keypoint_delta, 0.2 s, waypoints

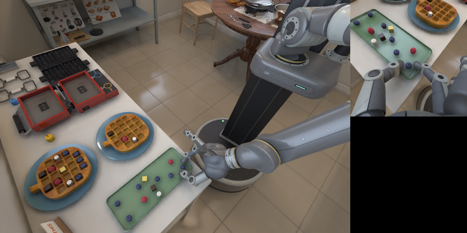R 65 608 243, -71 69 13, 15 -4 99, 22, tips 0 -24 176, 30 125 157, 0 22 178, -30 124 157. Camera 635, 4 79 61, 100 -5 0

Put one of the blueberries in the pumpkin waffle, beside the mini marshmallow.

R499500501503500505501501493t500505500i500499501m500495500r500500500
